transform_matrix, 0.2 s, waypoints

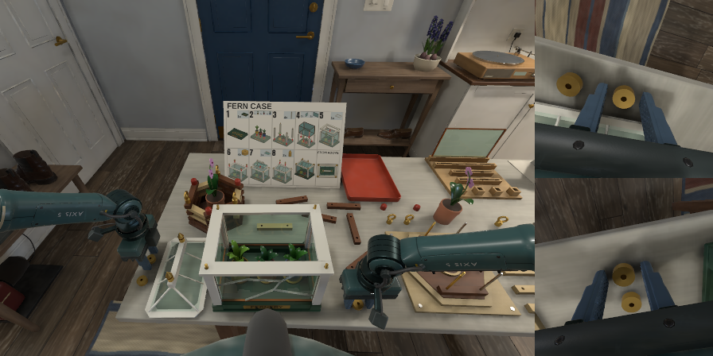R 354 -219 15, -1 0 -100, -1 100 0, 40. L 472 323 16, -2 2 -100, 100 0 -2, 40. Base. Head 0 42. Camera 113 0 635, 74 0 -67, 0 -100 0
right matrix: -1.000 -0.008 -0.014 0.354 -0.008 1.000 -0.001 -0.219 0.014 -0.001 -1.000 0.015; gripper: 0.040
left matrix: -0.004 1.000 -0.023 0.472 1.000 0.004 0.016 0.323 0.016 -0.023 -1.000 0.016; gripper: 0.040
base: 0.000 0.000 0.000
head: 0.000 0.732

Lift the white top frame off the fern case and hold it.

right matrix: -1.000 -0.010 -0.015 0.355 -0.010 1.000 0.000 -0.219 0.015 0.000 -1.000 0.018; gripper: 0.044
left matrix: 0.005 1.000 -0.023 0.472 1.000 -0.005 0.016 0.323 0.016 -0.023 -1.000 0.021; gripper: 0.032
head: 0.001 0.732
